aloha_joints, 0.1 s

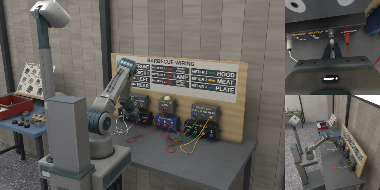R joints 4 52 24 96 -92 26 101, 709 104 51, 55 -8 -83, -18 -98 -2, 12. Torso joints 553. Camera -1039 -737 773, 88 39 -27, 41 -91 -2
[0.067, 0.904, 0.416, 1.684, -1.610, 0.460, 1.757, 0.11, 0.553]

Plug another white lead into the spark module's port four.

[0.071, 0.927, 0.420, 1.639, -1.570, 0.462, 1.699, 0.00, 0.553]
